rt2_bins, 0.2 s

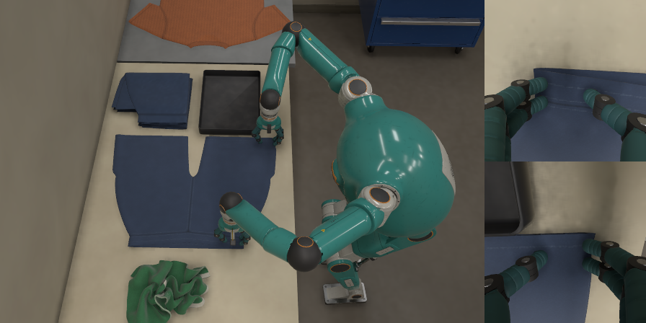R 399 -195 18, 0 -1 -100, -100 0 0, 38, tips 0 -28 145, 12 27 146, -12 27 146. L 526 230 19, -1 0 -100, 100 -1 -1, 39, tips 0 29 146, 12 -27 147, -12 -27 147. Base. Camera 491 1074 1651, 0 -58 -81, -100 0 0

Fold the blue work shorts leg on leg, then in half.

0 130 128 128 128 128 128 197 128 130 128 128 126 128 128 127 128 130 128 129 128 128 128 196 128 126 128 128 131 128 128 130 128 128 128 128
